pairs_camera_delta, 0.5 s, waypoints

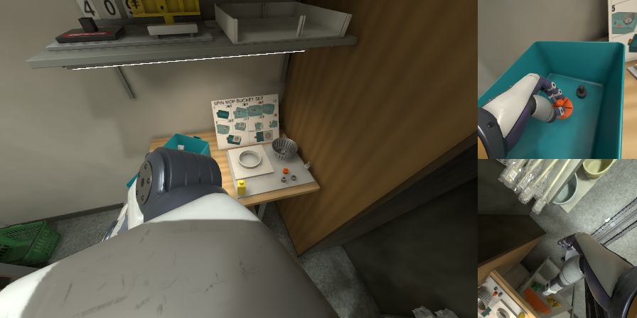R 378 540 245, -11 -43 90, 39 81 43, 96, tips 15 -12 123, 21 106 124, 4 106 125, -13 107 122, -28 104 102. L -299 22 877, 34 50 80, 39 69 -60, 11, tips 14 -33 125, 24 -58 126, 6 -58 125, -10 -43 56, -22 -42 51. Base. Head 62 49. Camera 753, 0 -65 -76

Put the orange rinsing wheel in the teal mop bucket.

R: position x=+0 y=+0 z=+0 | L: position x=+0 y=+7 z=+8 rotation rx=+0.1 ry=-0.1 rz=+0.0 grip=-11 thumb thumb_x=+1 thumb_y=-9 thumb_z=-3 index index_x=-1 index_y=+5 index_z=-1 middle middle_x=+0 middle_y=+3 middle_z=-1 ring ring_x=+0 ring_y=+0 ring_z=+0 little little_x=+1 little_y=+1 little_z=+1 | head pan=-0.1 tilt=+0.0
